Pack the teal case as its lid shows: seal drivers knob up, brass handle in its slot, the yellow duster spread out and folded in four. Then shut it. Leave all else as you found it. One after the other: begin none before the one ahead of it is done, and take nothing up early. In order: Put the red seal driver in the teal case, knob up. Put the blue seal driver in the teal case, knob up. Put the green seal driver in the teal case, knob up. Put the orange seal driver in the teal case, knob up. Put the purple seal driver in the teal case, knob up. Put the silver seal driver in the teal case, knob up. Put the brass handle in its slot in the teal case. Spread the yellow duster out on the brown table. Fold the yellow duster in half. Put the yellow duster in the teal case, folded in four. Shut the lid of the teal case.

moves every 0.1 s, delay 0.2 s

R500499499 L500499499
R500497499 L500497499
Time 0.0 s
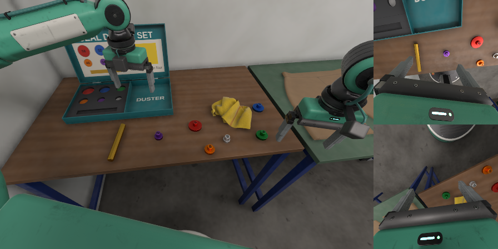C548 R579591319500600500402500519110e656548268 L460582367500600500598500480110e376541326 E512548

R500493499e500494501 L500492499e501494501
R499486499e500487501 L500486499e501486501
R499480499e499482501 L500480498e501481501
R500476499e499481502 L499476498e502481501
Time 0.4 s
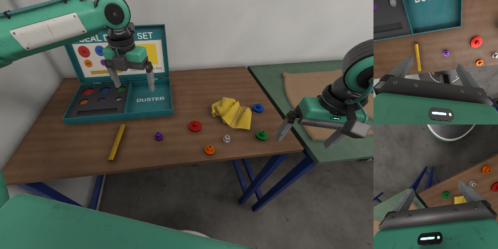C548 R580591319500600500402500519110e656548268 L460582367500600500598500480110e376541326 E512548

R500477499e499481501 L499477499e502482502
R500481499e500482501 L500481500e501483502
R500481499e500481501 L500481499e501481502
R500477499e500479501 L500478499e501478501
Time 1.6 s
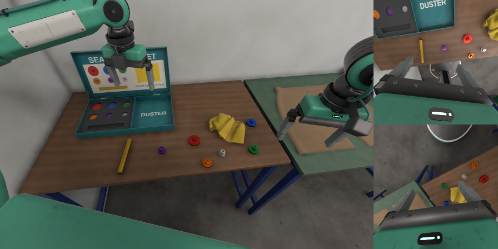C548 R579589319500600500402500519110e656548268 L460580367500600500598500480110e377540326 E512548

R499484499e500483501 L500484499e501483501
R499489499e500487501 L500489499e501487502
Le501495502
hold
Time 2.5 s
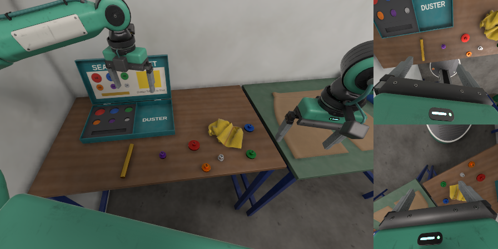C548 R579591319500600500402500519110e656548268 L460582367500600500598500480110e376541326 E512548

L500499499 B515488513
B526480521
B534473528
R504501502 B541468534
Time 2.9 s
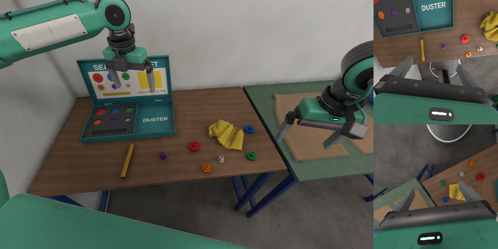C548 R580591320500600500402500519110e657549270 L460582368500600500598500480110e378541328 E512548

B546465538
B549463541
B550463542
B549463541
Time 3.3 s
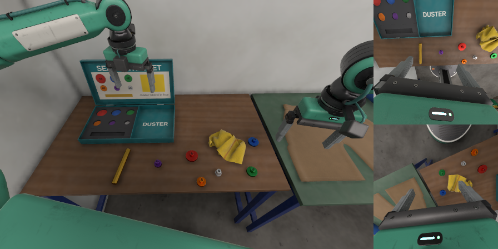C548 R580591320500600500402500519110e656549269 L460582368500600500598500480110e376541327 E512548

B546465538
B541468534
B534474529
B526480522
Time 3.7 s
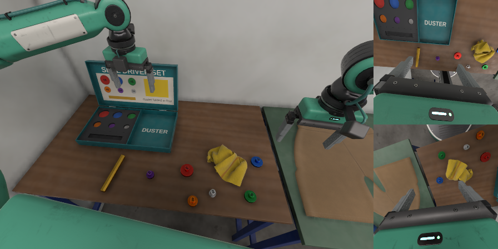C548 R579591319500600500402500519110e656548268 L460582367499600500598500480110e376541326 E512548

B517487514
B507494506
hold
hold
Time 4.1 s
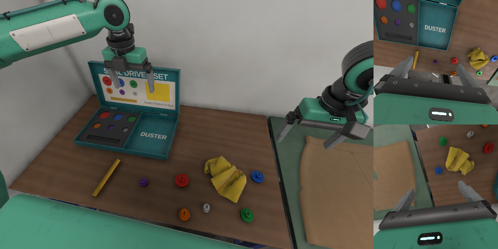C548 R579591318500600500402500519110e655548267 L459582367499600500598501480110e375541325 E511548

hold
hold
hold
hold
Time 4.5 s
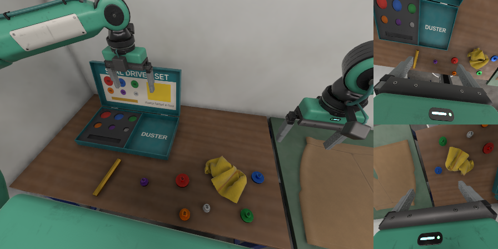C548 R580591319500600500402500519110e656548269 L460582367500600500598500480110e377541327 E512548

hold
hold
hold
E499500
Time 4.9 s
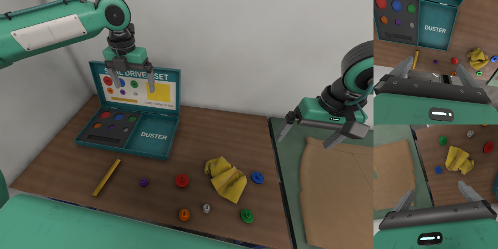C548 R579591319500600500402500519110e656548268 L460582367500600500598500480110e376541326 E512548

E490498
E477495
E471494
hold
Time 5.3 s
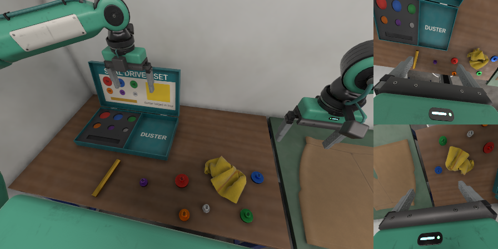C548 R579591320500600500402500518110e656548270 L458582367500600500598500481110e375541325 E511548

hold
hold
hold
hold
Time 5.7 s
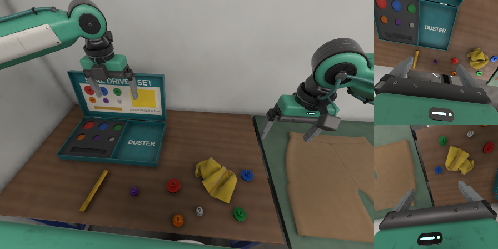C547 R571591326500600500400500509110e652549284 L446582362500600500600500491110e368542312 E506547

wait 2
R499501500499503502460 L504507495500500500460
R498503501497507504460 L509515490500500500460
R498505503494511506460 L515525485500500500460
R497506504492514508460 L520534481500500500464
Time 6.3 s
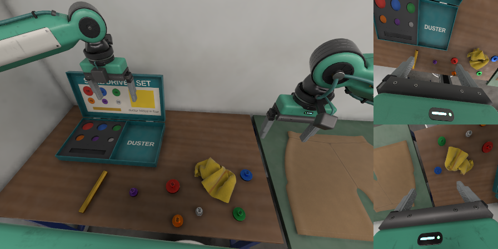C547 R570592327498600499401498511091e652549285 L447585360500600500600500491093e367542311 E505547

R496507505492515509500 L523538479
R496507506492516509500 L523539478e509512511
R496507506492517509500 L522539477e509513511
R496506506492516509500 L523539477e511515513
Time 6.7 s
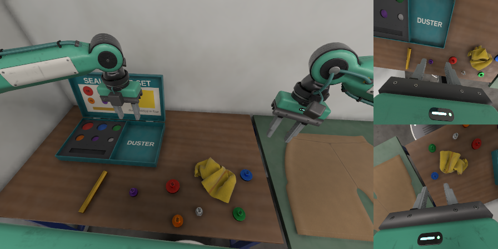C547 R568595329487599490405490530040e652552284 L454598354499600500600501491047e369547314 E505547

R495507506492516510500 L523539478e515517515
R495507506492517510500 L523540478e515518515
R496507506492516509500 L522539478e517518515
R496506507492516509500 L522539478500499500500
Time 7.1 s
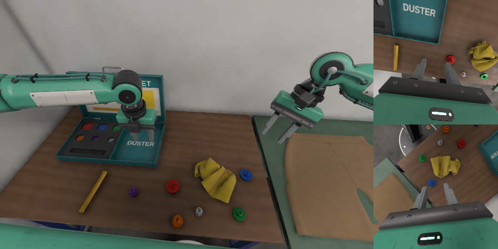C547 R566599333467593482420482557040e653556282 L466618343499600500600501491047e374554320 E505547

R495506507491517510500 L523539478
R495506508491517510500 L523539478
R495506508492516509500 L522539478
R495505508492516509500e502505495 L521539478
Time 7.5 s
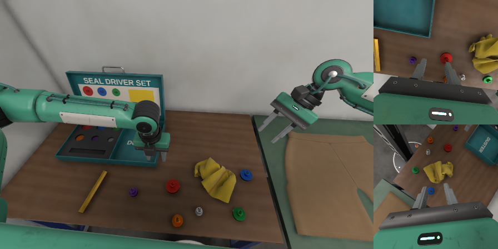C547 R564601336449584481440482578040e655560279 L476636334499600500600501492047e383562327 E505547

R495505508492516509500 L518538481
R495506508492517509500 L515535484e519524506
R495506508492517509500 L509531489e514519503
R496505508492516510500 L505527494e509515501
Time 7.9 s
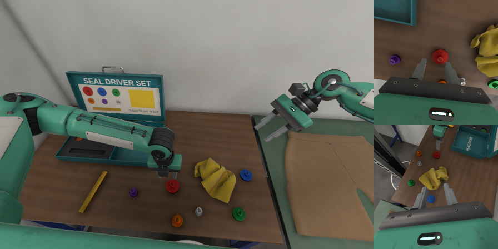C547 R562604340436575484460485591040e656563276 L484651326499600500600501492047e393575332 E505547

R496505508492516509500 L501522497
R496505508493515508500 L500518499
R497504506494511506500 L499510500
R498502504496508505500 L499502499
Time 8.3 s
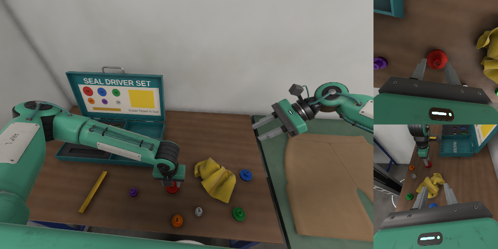C547 R561607344423563493486494599040e657566273 L487664323499600500600501492047e398582333 E505547

hold
hold
hold
hold
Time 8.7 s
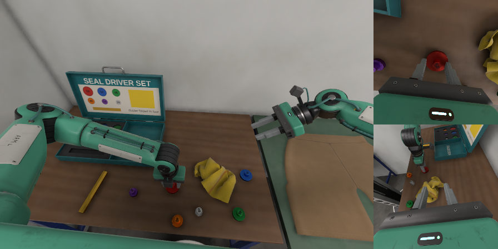C547 R560609346418557499499500600040e658568271 L487667323500600500600500492047e398584332 E505547

hold
hold
R497498498 L499499499
hold
L498499499
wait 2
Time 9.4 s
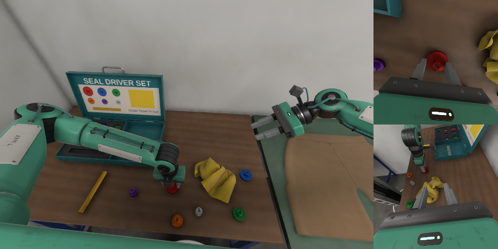C547 R560608346418557499499500600040e658568271 L487667323500600500600500492047e398584332 E505547

L502501499
L504502499500500500460
L503501499500500500460
L501499499501500500460
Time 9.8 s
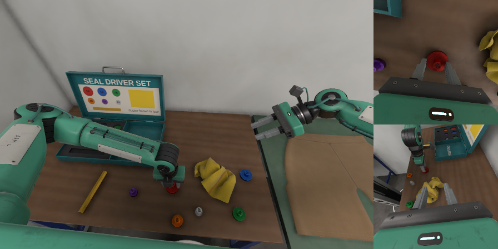C547 R560608346418557499499500600040e658568271 L487667323500600500600500492047e398584332 E505547

L499499499501500500474
hold
hold
L499497500
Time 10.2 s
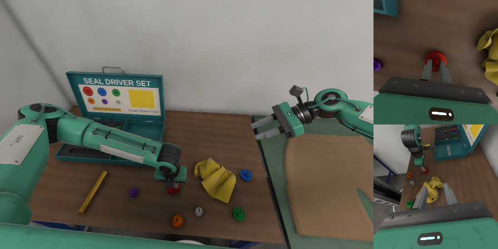C547 R560608346418557499499500600040e658568271 L488667323499600500600501492019e399584333 E505547

L500489499
L498479500
L492468504
L484462509e480473497
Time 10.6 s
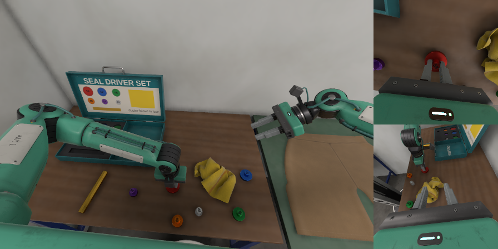C547 R560608346418557499499500600040e658568271 L488665323499600500600501492018e399583333 E505547

L472471517e470474490
L461486524e462480482
L455495527
L454499528500500500500
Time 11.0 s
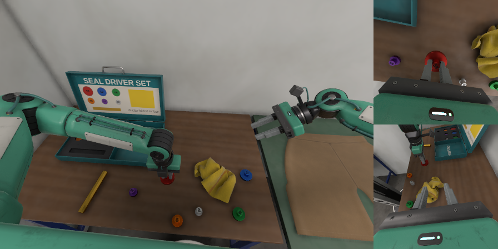C547 R559608346418557499499500600040e658568271 L481652327500600501600501492018e390573331 E505547

L455500528
L456499528
L456499528e475490478
L455499528e480492480
